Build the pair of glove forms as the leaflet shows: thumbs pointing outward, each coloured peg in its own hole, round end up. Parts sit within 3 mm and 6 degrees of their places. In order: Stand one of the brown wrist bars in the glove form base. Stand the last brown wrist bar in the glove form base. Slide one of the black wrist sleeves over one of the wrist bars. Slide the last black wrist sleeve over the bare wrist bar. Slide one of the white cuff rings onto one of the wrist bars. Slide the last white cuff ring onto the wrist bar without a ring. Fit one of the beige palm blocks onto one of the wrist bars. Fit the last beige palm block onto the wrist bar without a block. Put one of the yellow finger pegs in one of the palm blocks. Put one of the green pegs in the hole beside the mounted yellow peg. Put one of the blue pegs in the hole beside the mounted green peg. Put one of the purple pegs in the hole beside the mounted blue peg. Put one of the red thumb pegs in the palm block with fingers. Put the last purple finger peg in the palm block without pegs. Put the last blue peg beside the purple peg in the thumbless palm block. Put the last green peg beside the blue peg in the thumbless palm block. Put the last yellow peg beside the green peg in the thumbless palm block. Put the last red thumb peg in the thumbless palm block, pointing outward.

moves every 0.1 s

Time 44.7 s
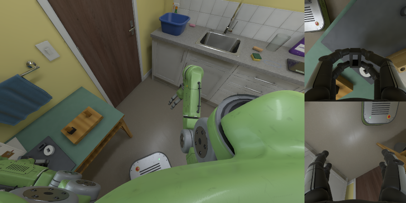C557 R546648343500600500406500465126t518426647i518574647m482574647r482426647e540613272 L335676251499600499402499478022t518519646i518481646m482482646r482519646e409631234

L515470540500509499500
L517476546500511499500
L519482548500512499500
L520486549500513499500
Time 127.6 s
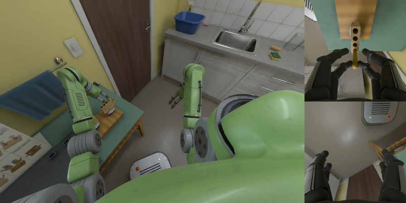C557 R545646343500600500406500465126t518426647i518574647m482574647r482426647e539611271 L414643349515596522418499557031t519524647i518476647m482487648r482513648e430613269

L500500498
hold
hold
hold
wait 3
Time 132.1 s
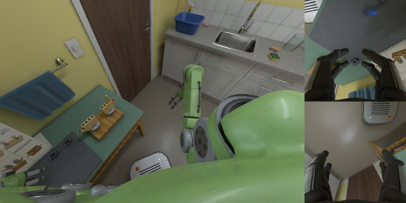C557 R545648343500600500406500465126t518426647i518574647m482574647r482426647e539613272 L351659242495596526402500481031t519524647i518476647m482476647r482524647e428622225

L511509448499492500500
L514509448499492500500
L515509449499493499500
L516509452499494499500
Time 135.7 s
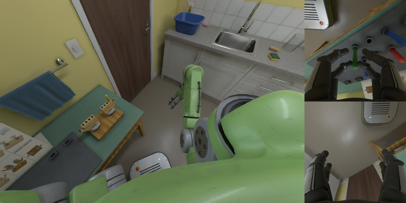C557 R545648343500600500406500465126t518426647i518574647m482574647r482426647e539613272 L363678202491597523407500463031t519524647i518476647m482487647r482513647e437628221

L500489500
L500481501
L499478504
L496480510500501500500
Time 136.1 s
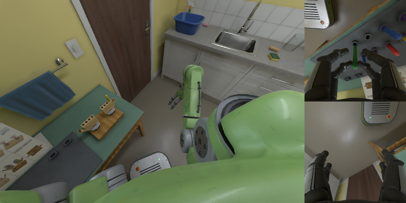C557 R545648343500600500406500465126t518426647i518574647m482574647r482426647e539613272 L362672203490597523407500462031t519524647i518476647m482487647r482513647e436626221

L490483523500503500500
L485485536500505500500
L483486546501506500500
L483486550501507500500
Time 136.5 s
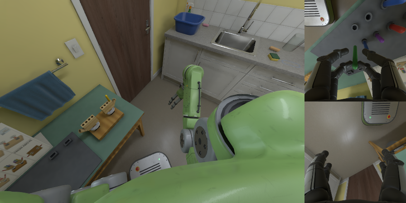C557 R545648343500600500406500465126t518426647i518574647m482574647r482426647e539613272 L356664220492597524405500470031t519524647i518476647m482487647r482513647e433624222

L484486552501508500500
L486486552501508500500
L489485553501508500500
L491485553501509500500
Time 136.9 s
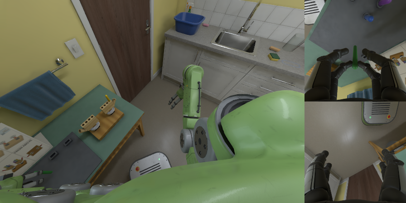C557 R545648343500600500406500465126t518426647i518574647m482574647r482426647e539613272 L350658242496597524402500481031t519524647i518476647m482487647r482513647e427622225

L494485554501510500500
L497485554501510501500
L501485554501511501500
L504485554501511500500
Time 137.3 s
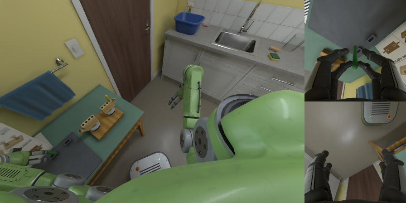C557 R545648343500600500406500465126t518426647i518574647m482574647r482426647e539613272 L349652266499597524400500497031t519524647i518476647m482487647r482513647e420619231

L508485553501511500500
L512484552501512500500
L516484551501512500500
L519484550502512500500
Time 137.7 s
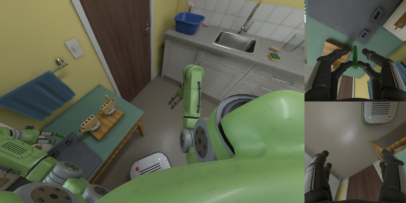C557 R545648343500600500406500465126t518426647i518574647m482574647r482426647e539613272 L354647286503597524401500512031t519524647i518476647m482487647r482513647e416615240

L523485549502512500500
L526486547501512500500
L529486546501511500500
L532486544501510500500
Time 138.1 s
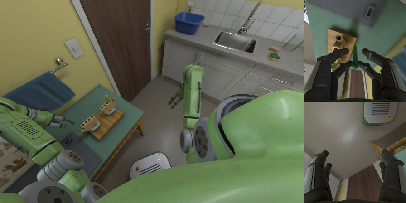C557 R546648343500600500406500465126t518426647i518574647m482574647r482426647e539613272 L366640309508597524405500531031t519524647i518476647m482487647r482513647e416611248

L536487541501510500500
L538488539501510500500
L540489537501509500500
L542490536501509500500
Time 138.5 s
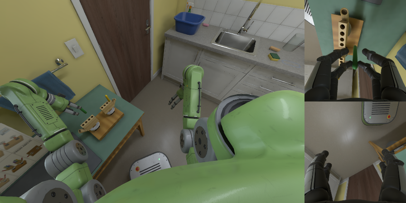C557 R545648343500600500406500465126t518426647i518574647m482574647r482426647e539613271 L383636326511597523410500544031t519524647i518476647m482487647r482513647e419609257

L544490534501509499500
L545491532501508499500
L544494529501506500500
L542498526501505500500
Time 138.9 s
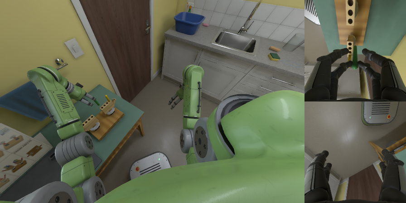C557 R545648343500600500406500465126t518426647i518574647m482574647r482426647e539613271 L402633340513597521416500553031t519524647i518476647m482487647r482513647e424607264

L532502518500504499500
L522505511500503499500
L511504505
hold
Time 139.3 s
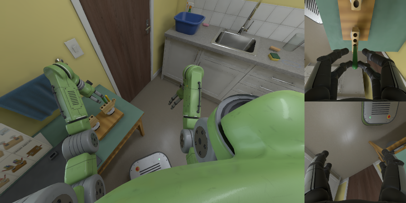C557 R545648343500600500406500465126t518426647i518574647m482574647r482426647e539613271 L410635344515597521418501557031t519524647i518476647m482487647r482513647e427609268

L500499498501500500500
hold
L500499499
L500500499
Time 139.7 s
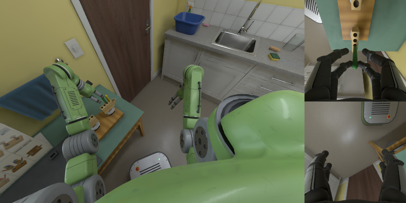C557 R545648343500600500406500465126t518426647i518574647m482574647r482426647e539613271 L410635344515597521418500557031t519524647i518476647m482487647r482513647e428609268

L501502499
L502504499501500501500
L502506500
L501507499
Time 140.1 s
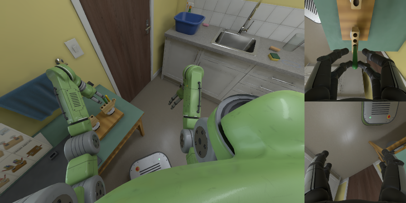C557 R545648343500600500406500465126t518426647i518574647m482574647r482426647e539613271 L410637344514597522417499556031t519524647i518476647m482487647r482513647e428611267

L500507499
L500508499
L500511499
L500512499
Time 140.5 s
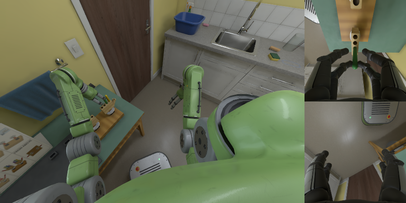C557 R545648343500600500406500465126t518426647i518574647m482574647r482426647e539613271 L410641345514597522418499557031t519524647i518476647m482487647r482513647e428613266

L500508498
hold
hold
hold
Lm500493499r500507499
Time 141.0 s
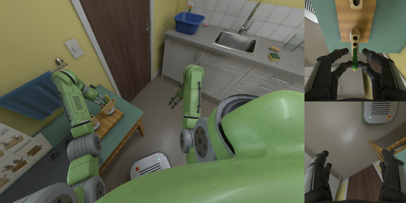C557 R545648343500600500406500465126t518426647i518574647m482574647r482426647e539613271 L410643344514597522417499556031t519524647i518476647m482487647r482513647e429615266

Lm500494499r500506499
Lm500494499r500506499
Lm500491500r500509500
Lm500493501r500507501
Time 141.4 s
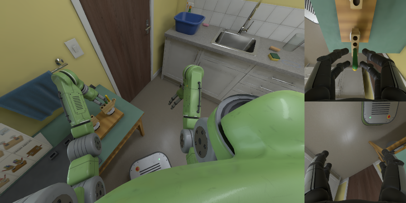C557 R545648343500600500406500465126t518426647i518574647m482574647r482426647e539613271 L410643344514597522418499557031t519524647i518476647m482480646r482520646e429615266

Lm500496501r500504501
hold
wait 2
L500491499
L500482499
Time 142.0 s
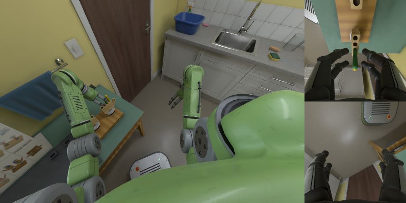C557 R545648343500600500406500465126t518426647i518574647m482574647r482426647e539613271 L410642344514597522418499557031t519524647i518476647m482475647r482524647e429614266

L498481497
L495487492
L488495481
L481502471
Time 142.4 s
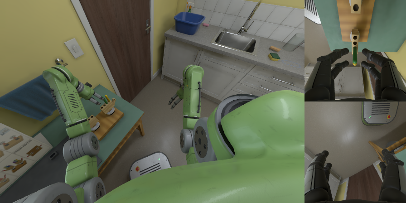C557 R545648343500600500406500465126t518426647i518574647m482574647r482426647e539613271 L408636341514597522418499557031t519524647i518476647m482476647r482524647e428611264

L475508462499501500500
L472510457
L471511455
L472511454500501500500
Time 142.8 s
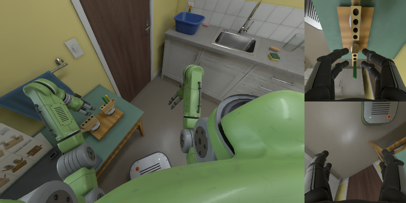C557 R546648343500600500406500465126t518426647i518574647m482574647r482426647e539613272 L396640324514597522418499557031t519524647i518476647m482476647r482524647e427613253

L473511454
L473511454499501500500
L473511454
L473511454
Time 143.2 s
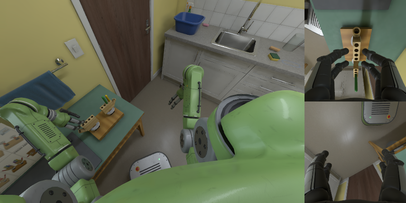C557 R545648343500600500406500465126t518426647i518574647m482574647r482426647e539613272 L384645304515596522419499558031t519524647i518476647m482476647r482524647e427614242

L474511454499501500500
L475512453
L475512452499501500500
L475511452
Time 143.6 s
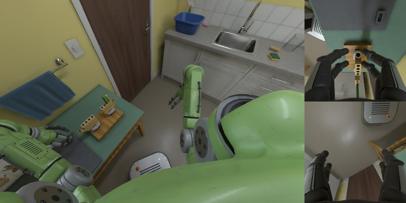C557 R545648343500600500406500465126t518426647i518574647m482574647r482426647e539613272 L373650285515596522419500559031t519524647i518476647m482476647r482524647e428613235

L476511452
L477512452499501500500
L477512452e491501491
L477512452499501501500e490502491
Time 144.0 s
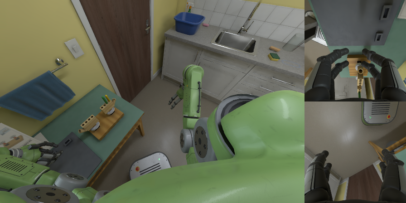C557 R545648343500600500406500465126t518426647i518574647m482574647r482426647e539613272 L364654267516596522420500560031t519524647i518476647m482476647r482524647e425612231

L478512451e489500491
L479511451e487499490
L480511451
L480512451499501500500
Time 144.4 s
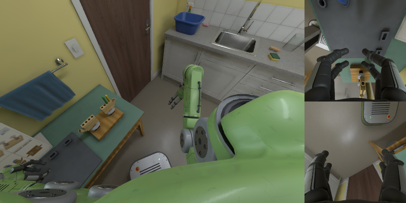C557 R545648343500600500406500465126t518426647i518574647m482574647r482426647e539613272 L354660244516596521420500560031t519524647i518476647m482476647r482524647e420612227

L480513452
L481513452
L482513453
L484512457
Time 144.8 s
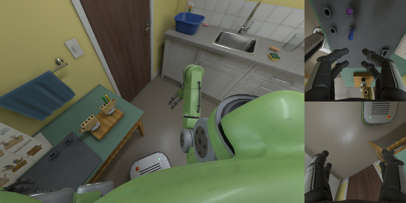C557 R545648343500600500406500465126t518426647i518574647m482574647r482426647e540613272 L346666224517596521421501561031t519524647i518476647m482476647r482524647e411611221

L489511467499501501500
L493509478
L497505489
hold
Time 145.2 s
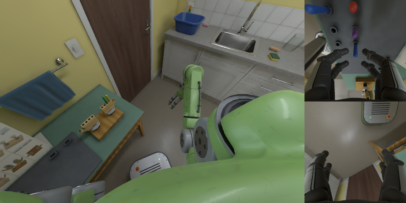C557 R546648344500600500406500465126t518426647i518574647m482574647r482426647e540613272 L342670214517596520422501562031t519524647i518476647m482476647r482524647e407612217

L501499500500500501500
hold
hold
hold
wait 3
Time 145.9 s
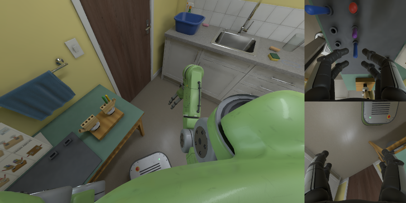C557 R545648343500600500406500465126t518426647i518574647m482574647r482426647e540613272 L342670214516597520422500562031t519524647i518476647m482476647r482524647e407612217

hold
L501505501
L501511501
L501515500
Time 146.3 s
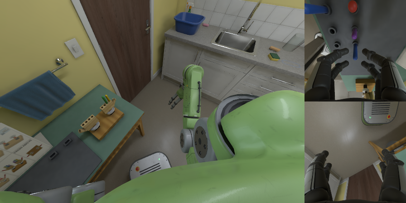C557 R545648343500600500406500465126t518426647i518574647m482574647r482426647e539613272 L342673214517596520422500562031t519524647i518476647m482476647r482524647e407613217

L501516500
L501516500
L501513500500499501500
L501507500
